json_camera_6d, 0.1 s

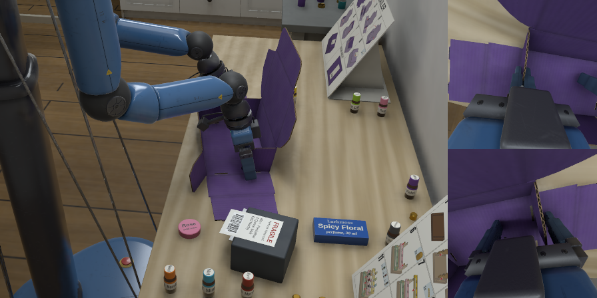R 60 34 1384, 19 78 59, 9 58 -81, 94. L 32 -110 1538, 43 71 56, 8 58 -81, 7. Base. Camera 851, 2 -81 -58
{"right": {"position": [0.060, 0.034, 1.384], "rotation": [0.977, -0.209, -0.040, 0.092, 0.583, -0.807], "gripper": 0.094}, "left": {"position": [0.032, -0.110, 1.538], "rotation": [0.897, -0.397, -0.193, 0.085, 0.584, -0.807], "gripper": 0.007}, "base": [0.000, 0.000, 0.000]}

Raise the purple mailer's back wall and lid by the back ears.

{"right": {"position": [0.060, 0.042, 1.387], "rotation": [0.978, -0.208, -0.028, 0.101, 0.581, -0.808], "gripper": 0.054}, "left": {"position": [0.032, -0.101, 1.546], "rotation": [0.904, -0.386, -0.184, 0.083, 0.582, -0.809], "gripper": 0.006}, "base": [0.000, 0.000, 0.000]}
